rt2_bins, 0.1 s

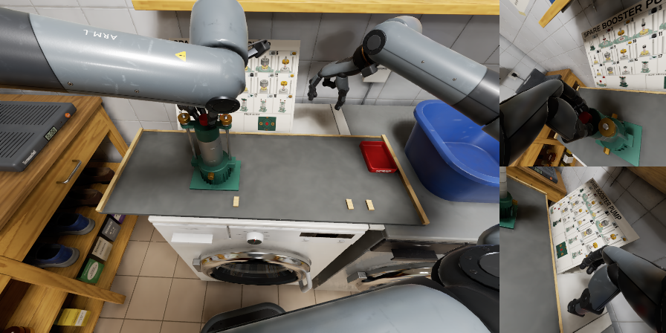R 624 -355 165, 0 -1 -100, 81 58 -1, 67, tips 16 5 124, 27 88 125, 6 89 125, -13 41 67. L 529 3 239, 0 0 -100, -83 -56 0, 22, tips 17 -24 123, 25 -63 125, 6 -62 125, -13 -40 67. Base. Head -12 52. Camera 125 -16 546, 61 -13 -78, -21 -98 0

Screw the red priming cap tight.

0 128 128 128 128 128 128 74 128 128 128 128 128 128 128 128 128 128 128 128 128 128 128 126 128 103 245 128 123 127 127 130 128 128 130 127 128 128 126 128 128 128 128 128
